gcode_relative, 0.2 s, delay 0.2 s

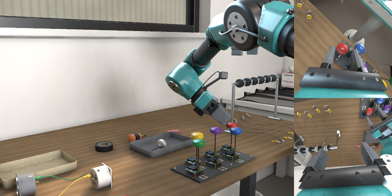R 658 -258 328, 0 0 -100, 0 100 0, 94. L 627 -95 122, -68 -36 -64, -52 85 9, 43. Camera 117 720 357, 72 -67 -18, -68 -73 -1

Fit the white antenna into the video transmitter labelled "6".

T1 G91 G1 X-0.1 Y0.0 Z0.0
T2 G91 G1 X16.6 Y14.4 Z-4.7 A5.4 B-4.1 C4.1 S43.2
